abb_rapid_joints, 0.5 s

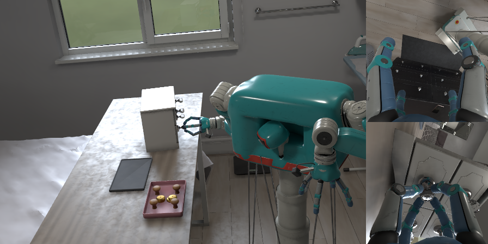R joints -30 0 116 70 116 -80 -68, -197 -671 83, 64 -77 1, -34 -27 90, 21, tips 0 -18 122, 18 0 122, 0 17 122, -17 0 122. L joints 67 65 -41 125 -81 109 -16, 372 257 272, -1 2 -100, 0 -100 -2, 126, tips 0 73 123, 73 0 123, 0 -73 123, -73 0 123. Torso joints 520. Base. Camera 1484 622 1065, -72 -56 -41, -57 81 -11
T_ROB_R: MoveAbsJ [-29.6,0.3,115.9,69.7,116.0,-79.8,-68.3], vmax, fine, tool0;
T_ROB_R: g_MoveTo 21.2;
T_ROB_R: Set_thumb [0.0,-17.8,122.1];
T_ROB_R: Set_index [18.2,0.0,122.2];
T_ROB_R: Set_middle [0.0,16.8,122.2];
T_ROB_R: Set_ring [-17.0,0.0,121.8];
T_ROB_L: MoveAbsJ [66.8,65.0,-41.0,125.2,-80.6,108.7,-15.8], vmax, fine, tool0;
T_ROB_L: g_MoveTo 126.1;
T_ROB_L: Set_thumb [0.0,72.7,123.1];
T_ROB_L: Set_index [72.8,0.0,123.1];
T_ROB_L: Set_middle [0.0,-72.8,123.1];
T_ROB_L: Set_ring [-72.8,0.0,123.1];
Set_torso [519.9];
Set_base [0.0,0.0,0.0];

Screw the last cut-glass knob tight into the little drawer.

T_ROB_R: MoveAbsJ [-34.0,-1.4,107.2,69.9,123.4,-74.9,-3.6], vmax, fine, tool0;
T_ROB_R: g_MoveTo 6.2;
T_ROB_R: Set_thumb [0.0,-10.0,118.5];
T_ROB_R: Set_index [5.2,0.0,116.3];
T_ROB_R: Set_middle [0.0,4.7,116.3];
T_ROB_R: Set_ring [-6.1,0.0,116.9];
T_ROB_L: MoveAbsJ [66.9,65.0,-41.0,125.1,-80.6,108.7,-15.8], vmax, fine, tool0;
Set_base [0.1,0.0,0.0];
